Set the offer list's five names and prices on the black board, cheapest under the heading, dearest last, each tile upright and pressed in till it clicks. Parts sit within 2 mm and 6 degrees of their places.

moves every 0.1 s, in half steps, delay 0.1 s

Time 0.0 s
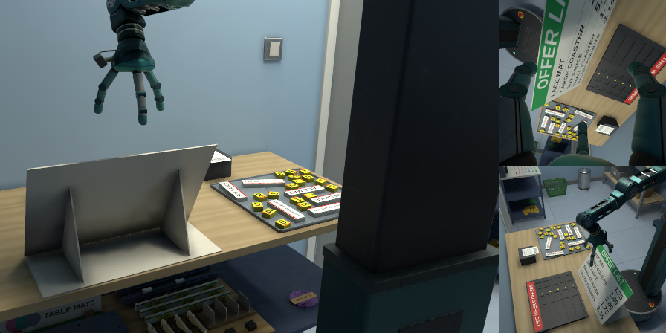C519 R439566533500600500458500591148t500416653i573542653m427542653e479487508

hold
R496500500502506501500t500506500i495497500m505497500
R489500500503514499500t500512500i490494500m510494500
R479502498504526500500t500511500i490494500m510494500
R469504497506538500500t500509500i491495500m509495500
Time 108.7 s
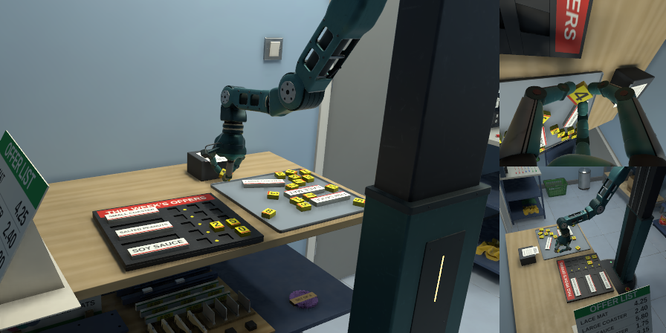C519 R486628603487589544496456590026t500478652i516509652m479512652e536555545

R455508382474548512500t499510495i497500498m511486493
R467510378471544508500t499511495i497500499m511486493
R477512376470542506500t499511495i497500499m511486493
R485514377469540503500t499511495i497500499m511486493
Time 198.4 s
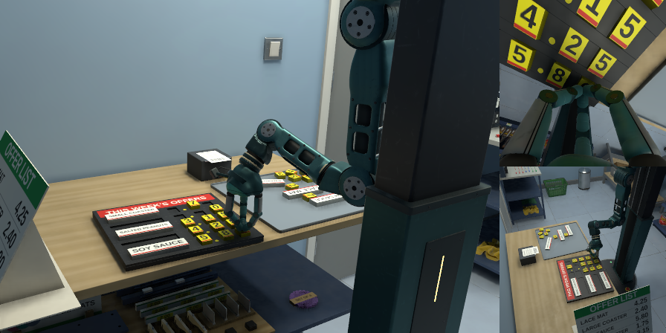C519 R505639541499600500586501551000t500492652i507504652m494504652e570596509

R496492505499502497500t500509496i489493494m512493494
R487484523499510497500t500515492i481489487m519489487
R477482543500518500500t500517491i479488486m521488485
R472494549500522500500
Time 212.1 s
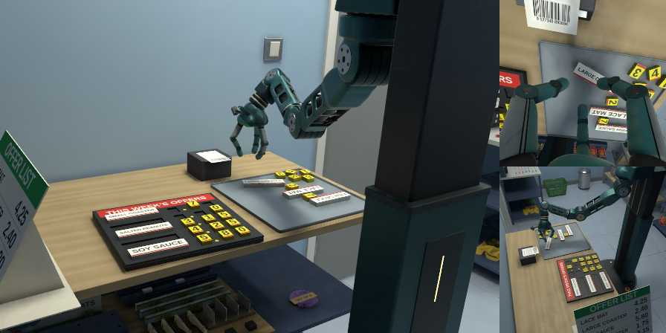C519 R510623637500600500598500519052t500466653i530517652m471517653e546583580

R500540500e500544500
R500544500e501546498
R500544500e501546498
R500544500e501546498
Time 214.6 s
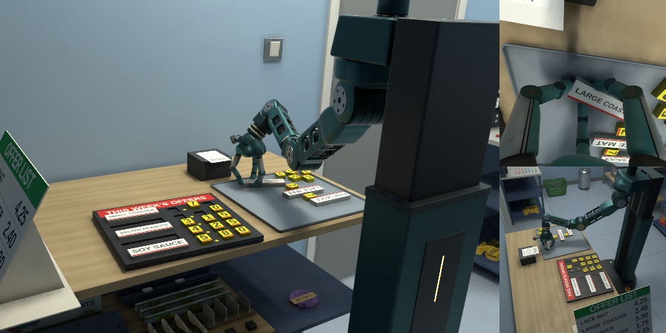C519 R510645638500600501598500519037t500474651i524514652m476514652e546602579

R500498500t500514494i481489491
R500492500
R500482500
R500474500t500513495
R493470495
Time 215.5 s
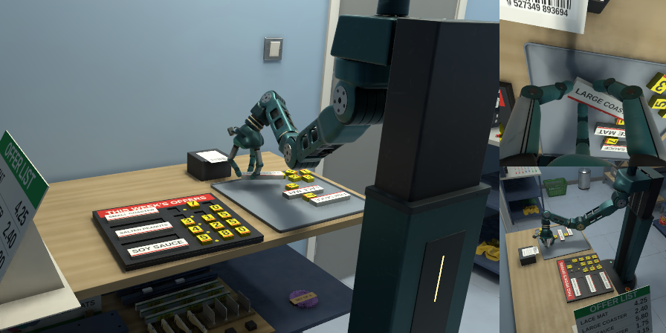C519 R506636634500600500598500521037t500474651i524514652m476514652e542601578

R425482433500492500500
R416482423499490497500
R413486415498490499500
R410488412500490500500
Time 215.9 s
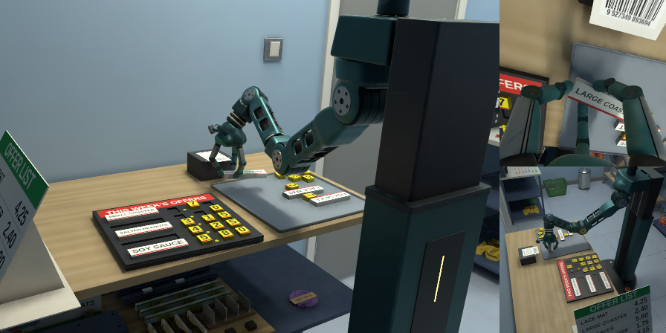C519 R489632619500600500596500527037t500474651i524514652m476514652e532604571

R411492408500490500500
R414494407500490500500
R414496405499490502500
R415498403499490502500
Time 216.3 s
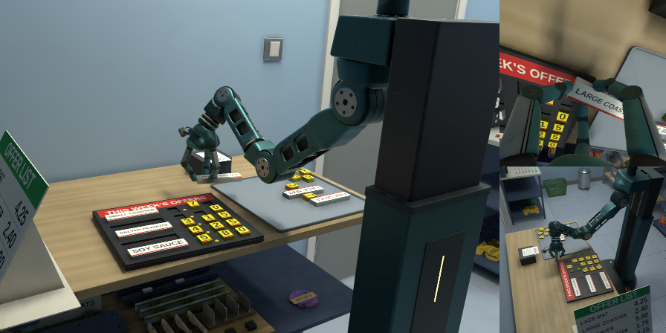C519 R469630599500600500594500534037t500474651i524514652m476514652e521606561

R418502402500490500500
R420504401500492500500
R422506402499492502500
R423506398499492502500
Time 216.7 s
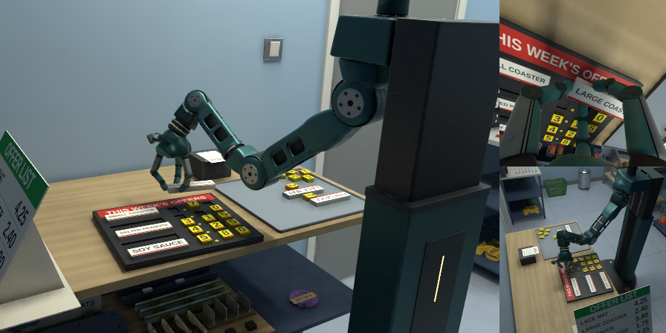C519 R451631578500600500591500541037t500474651i524514652m476514652e512606550

R428510397500494500500
R433512401500494500500
R439512408499494502500
R449510421499496502500
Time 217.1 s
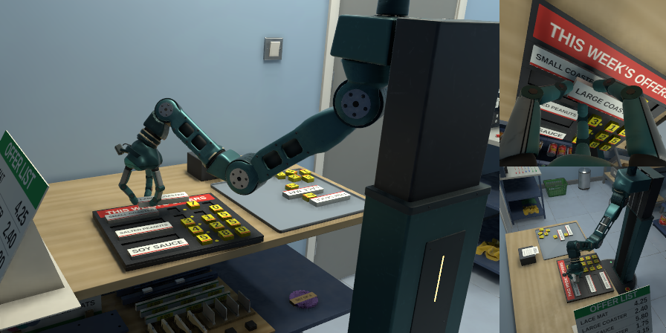C519 R435633556501600500589499545037t500474651i524514652m476514652e504604539

R460510436499496502500
R469510452
R480512469500498500500
R488514480
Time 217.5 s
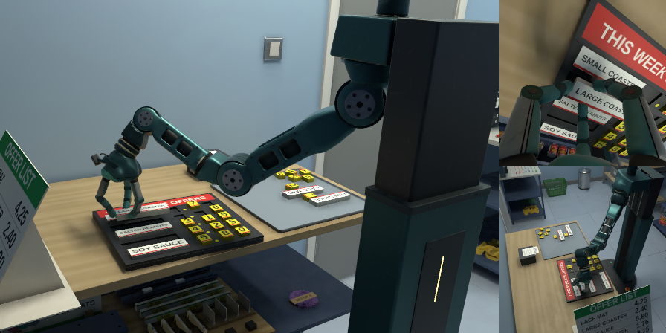C519 R427636544500600500588500548037t500474651i524514652m476514652e500603533

R497516492
R501516498
R502512501
R499506502
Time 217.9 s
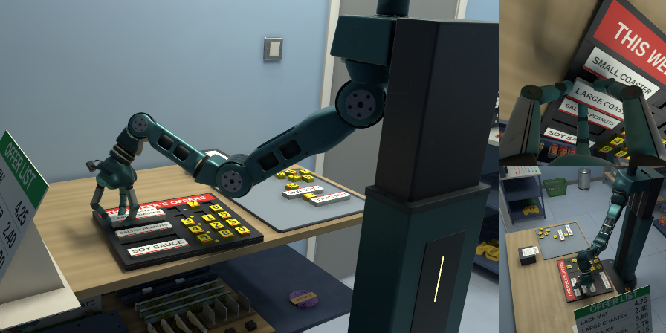C519 R426639542500600500588500548037t500474651i524514652m476514652e501603533

R499502502
R500500500i481490491m520489490
hold
hold
R502502501501500498500
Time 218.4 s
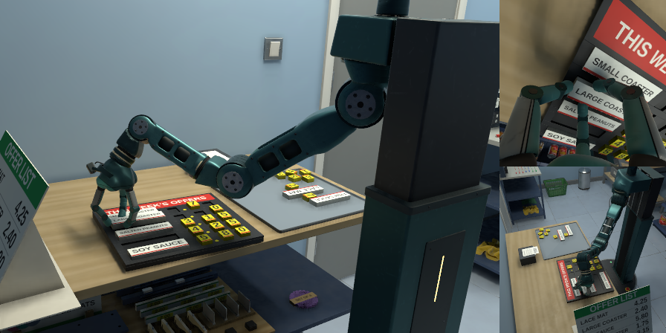C519 R426640542500600500588500548037t500474651i524514652m477514652e501604533

R503506499503500497500
R501506498
R500506500
hold
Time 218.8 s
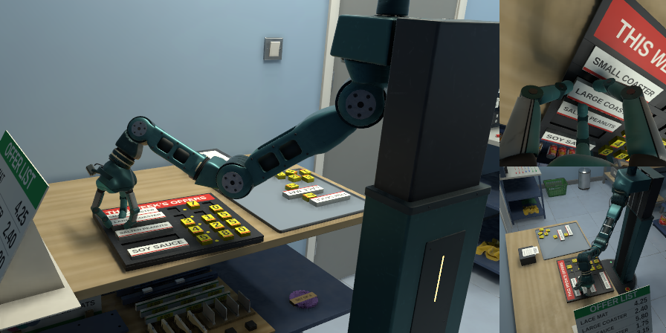C519 R426641542501600501588498548037t500474651i524514652m477514652e501604532

R502504501
R500504500
R500504500
hold
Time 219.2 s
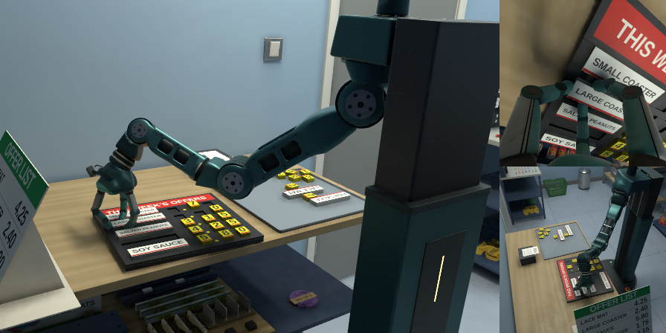C519 R426642542501600501588498548037t500474651i524514652m477514652e501604532

hold
R500502500t500506498i490495496m511494496
Rt500501500i499500500m501500500
Rt500499500i501500500m499500500
Rt500499500i501501500m498501500
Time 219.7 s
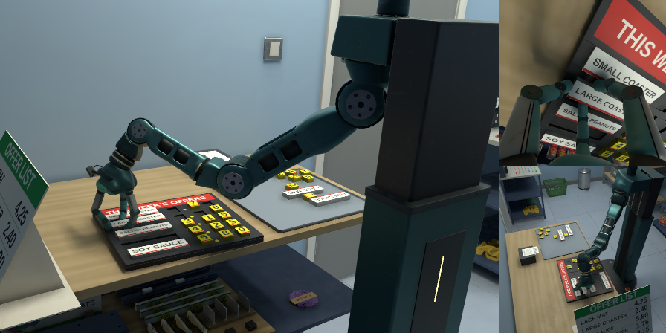C519 R426642542501600501588498548039t500473652i524514652m476514652e501604532

Rt500498500i502501500m498501500
Rt500498499i503502500m497502500
Rt500497499i505503500m495503500
Ri506503501
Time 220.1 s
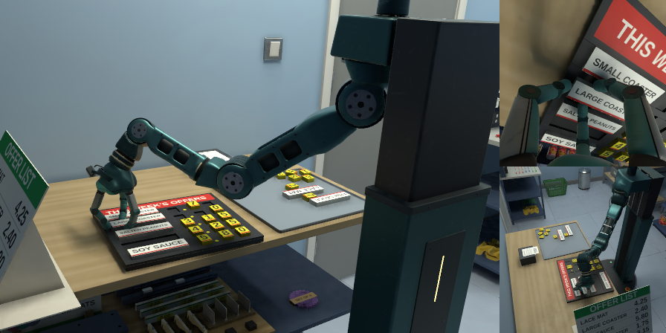C519 R426642542501600501588498548041t500470651i525514651m475514651e501604532

Ri506504501m494504501
Rm493504501
Ri507504502m493504502
R500502500i508504502m492504502
R500500500i508505502m492505502
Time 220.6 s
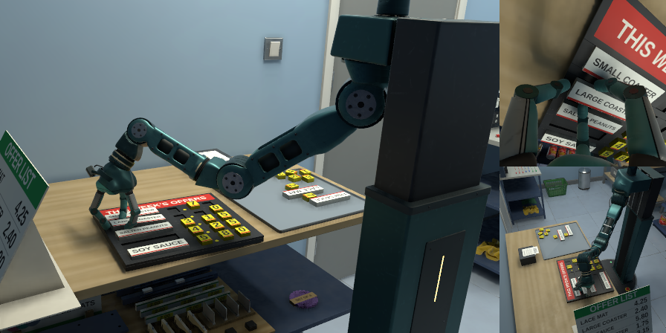C519 R426642542501600501588498548044t500469651i525515651m475515651e501604532

R500498500i509505502m491505502
R500492500
R500482500i509505502m491505502
R500476500m491505502
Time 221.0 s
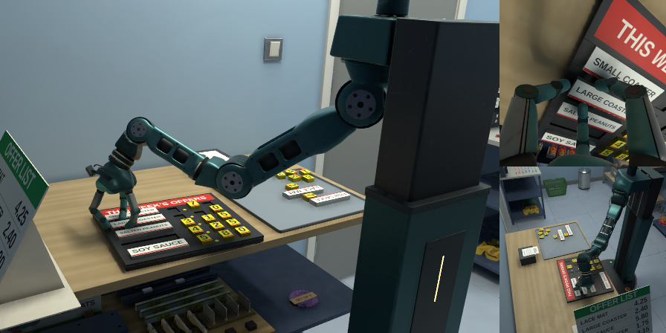C519 R426640542502600501588498548047t500469651i528516651m472516651e500603532

R500478500i508505502m493504502
R502488507502496501500t500499501i498499500m502499500
R503490520508492501500t500498501i495497499m504498499
R504490540516488502500t500498501i495497499
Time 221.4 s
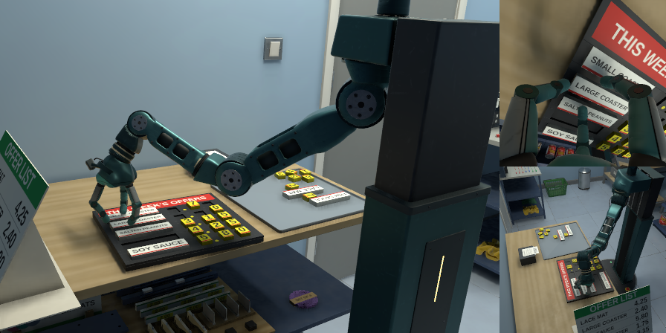C519 R426637544501600504586497550055t500468652i532519653m468519653e500602533

R505488560525480503500m502499500
R509486583533472504500
R513484601540468502500t500499500
R514484615546462503500
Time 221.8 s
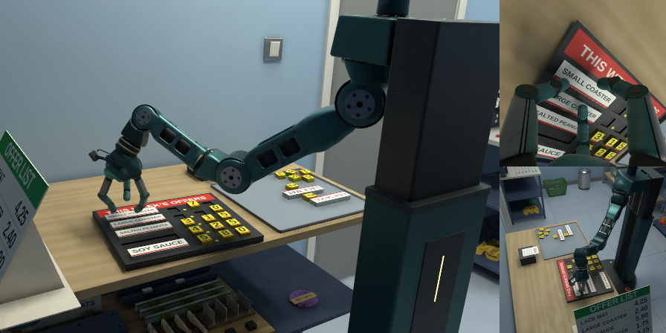C519 R428634562496596527575485564052t500466652i530517652m470518653e501602537

R517484624549460502500
R522486626552458498500
R527486626553456497500
R533486626552454492500
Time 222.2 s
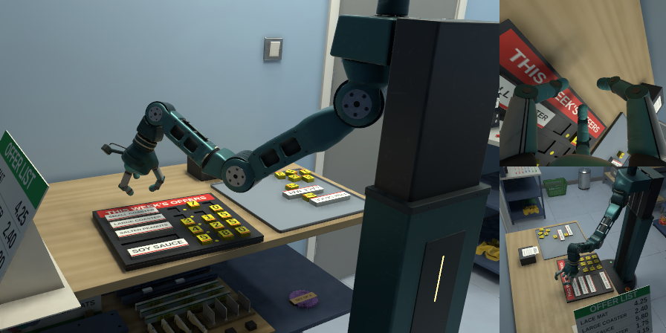C519 R433630590483580557553458574052t500466652i530517652m470517653e505604543

R539484626552454488500
R546482620552452481500
R556478618551450474500
R564474612549450467500
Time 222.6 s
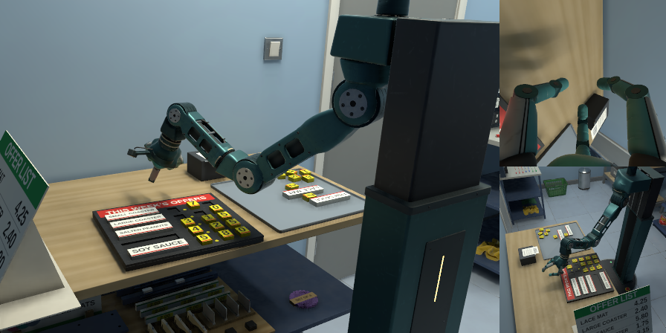C519 R443625617468558575519426565052t500466652i530517652m470517653e513607550

R573470607547448460500
R580466599545448455500
R583464590541450449500
R590468577537450443500
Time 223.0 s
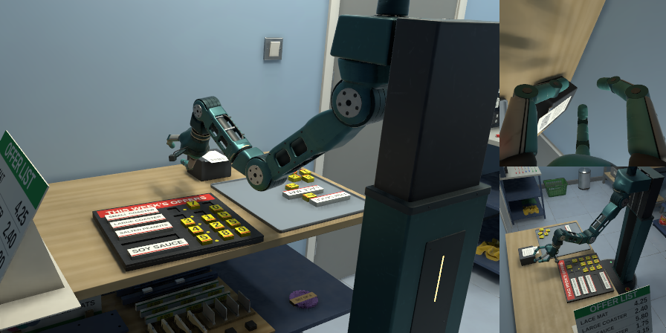C519 R460618639455546577471411536052t500466652i530517652m470517653e521608559

R597476565532450439500
R607490552524452438500
R614508537515454437500
R621524521506456440500
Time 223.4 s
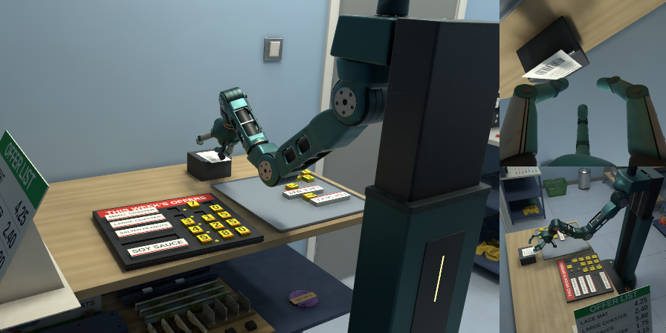C519 R483616650451555568427432502052t500466652i530517652m470517653e530608565

R623536504497458447500
R622540493490462453500
R623540485482466457500
R624538479478468457500
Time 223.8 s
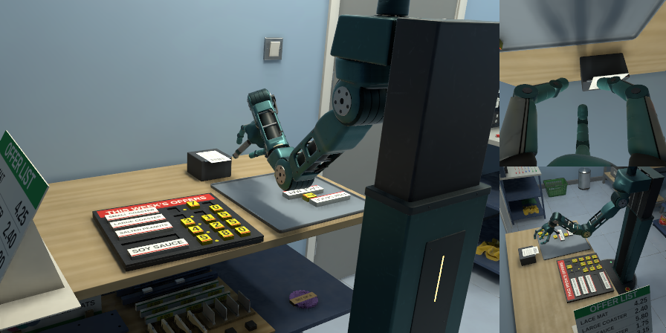C519 R511624648457576549410461482052t500466652i530517652m470517653e541612567

R621536474475468458500
R622532467475470460500
R621526465473470460500
R615522463472472461500
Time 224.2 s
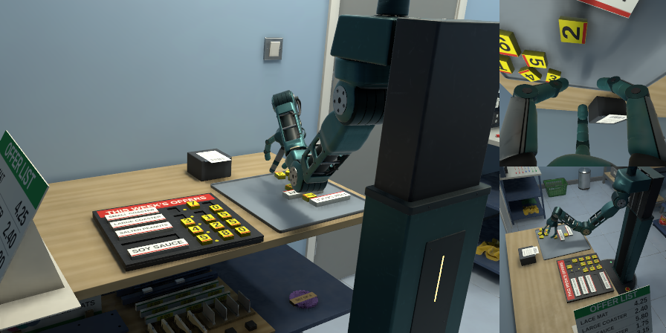C519 R538632641474594524408484465052t500466652i530517652m470517653e550614569

R606520464475474465500
R590518466478478468500
R573514472482482474500
R553510480486486482500
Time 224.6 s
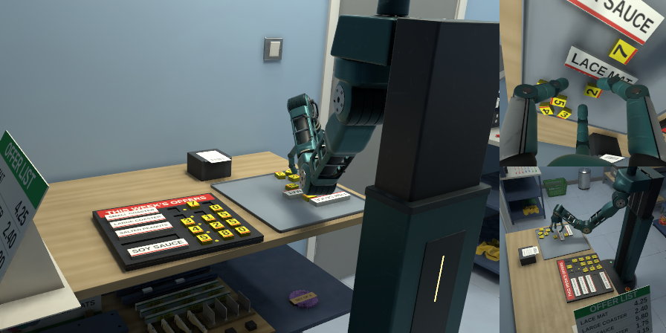C519 R559636632494600505412497452052t500466652i530517652m470517653e556616568

R535510486490492488500
R521512491495496492500
R508514497
R501514498
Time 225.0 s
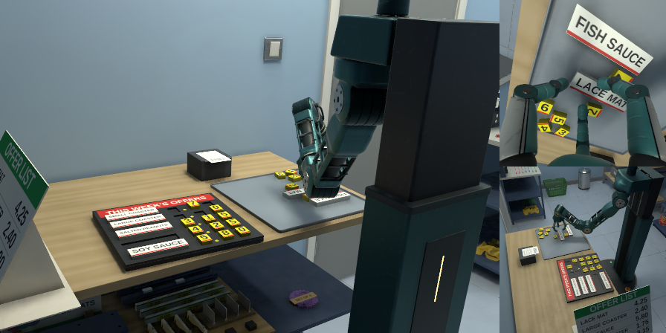C519 R564638630500600500414500448052t500466652i530517652m470517653e557617566

R498510499
R497506501
hold
R500502500
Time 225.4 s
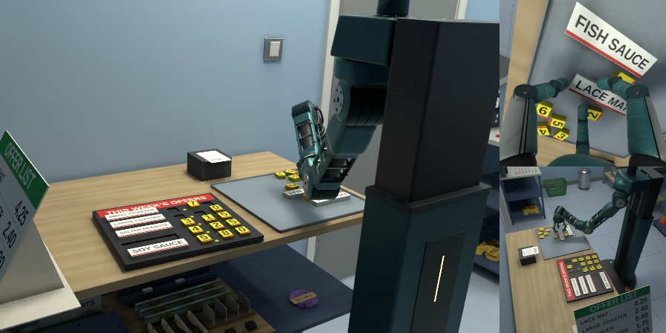C519 R564640630500600500414500448052t500466652i530517652m470517653e557618566

hold
hold
hold
R499510497
R499520497
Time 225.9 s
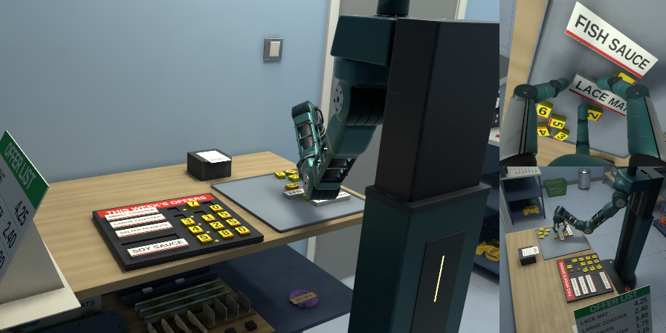C519 R564640630500600500414500448052t500466652i530517652m470517653e557618565

R499522497
R500516500
hold
hold
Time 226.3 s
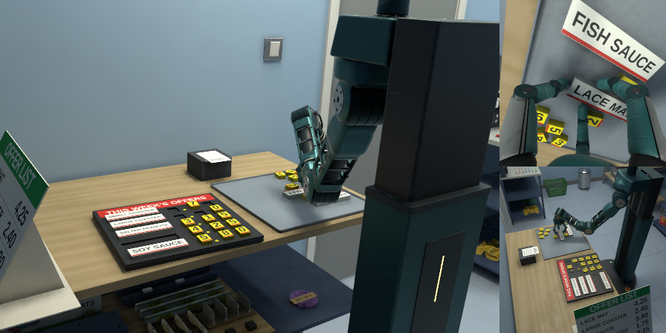C519 R564644630500600500414500448052t500466652i530517652m470517653e557619564

R500500500
hold
Rt500502500i498499500m503498500
Rt500508500i493496500m507496500
Rt500503500i498499500m502499499
Rt500505499i493496498m507496498
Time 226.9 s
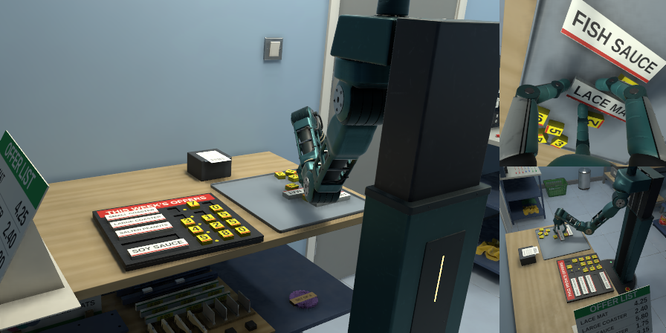C519 R564645630500600500414500448043t500471652i526515652m474515652e557619564

Rt500510497i486492495m514492495
Rt500516494i479488491m521488491
hold
R500494500
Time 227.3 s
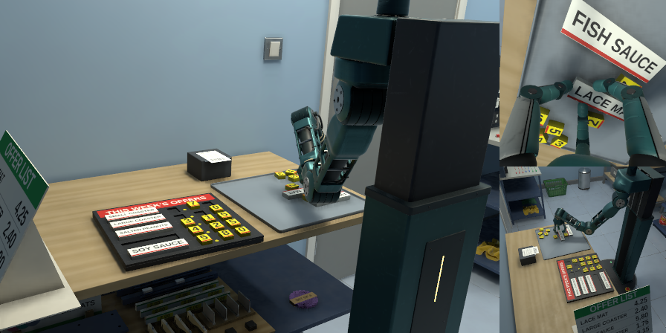C519 R564645630500600500414500448037t500474651i523514651m476514652e557619564

R500486500m519489491
R500478500
R497472501499500502500
R487470506502504505500
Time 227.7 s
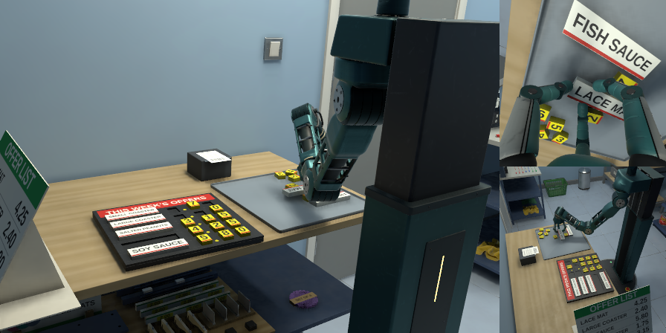C519 R564640630500600500414500448037t500474651i523514651m476514652e557618565

R472474511507506509500
R450480517512510513500
R431482525516516521500
R409480530519520529500
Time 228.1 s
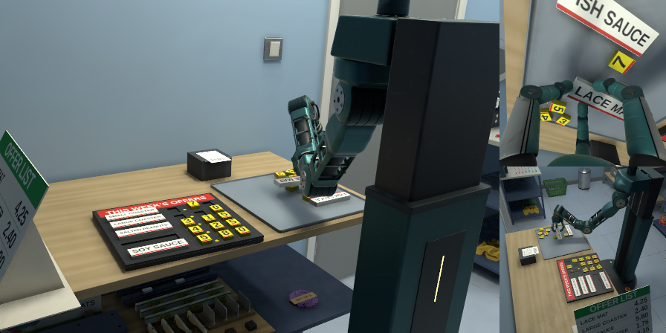C519 R553636634490599509411495455037t500474651i523514651m476514652e554615568

R393478532523526535500
R380476529527530542500
R374474527527532547500
R370472521526534551500
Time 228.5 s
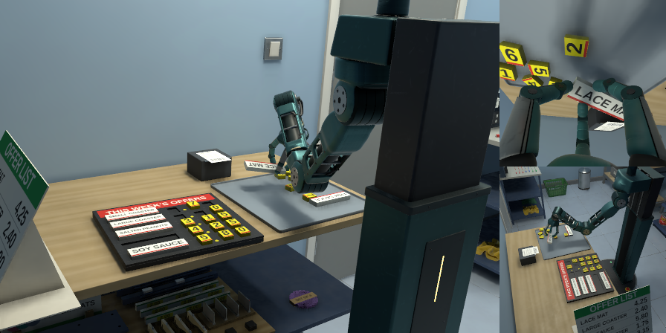C519 R527630641466589532407475472037t500474651i523514651m476514652e547614568

R370468515524536554500
R372464504519538557500
R373460496516540558500
R373456486512542558500
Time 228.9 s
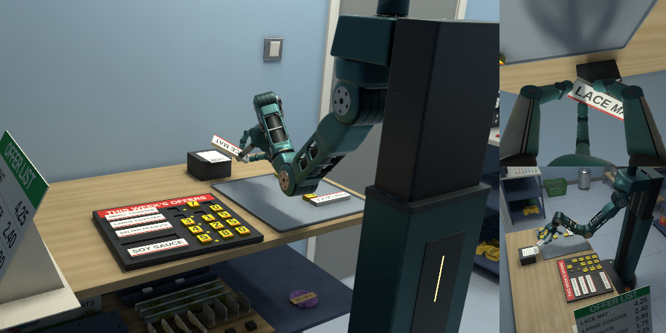C519 R499622644448564557419442491037t500474651i523514651m476514652e539615563

R373460475504544562500
R378476460493546564500
R387498448485546563500
R397516433475548559500
